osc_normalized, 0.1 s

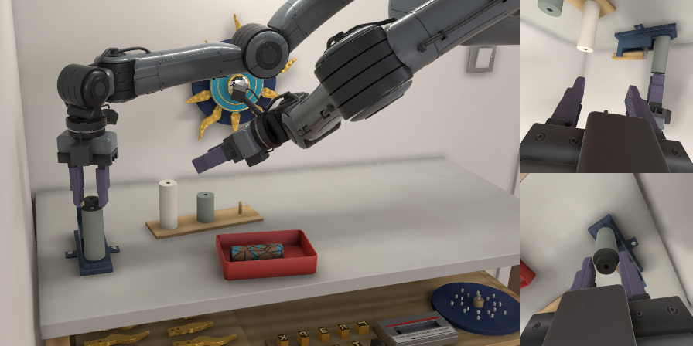R 645 -155 144, 0 0 -100, 92 -39 0, 35. L 421 -166 196, 65 -55 -53, 65 76 1, 58. Base. Camera 717 964 609, -31 -88 -35, -95 32 3

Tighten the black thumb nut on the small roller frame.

[0.000, 0.000, 0.000, -0.003, 0.000, 0.350, 0.26, 0.000, 0.000, 0.000, 0.000, 0.000, 0.000, -0.24, 0.000, 0.000, 0.000]
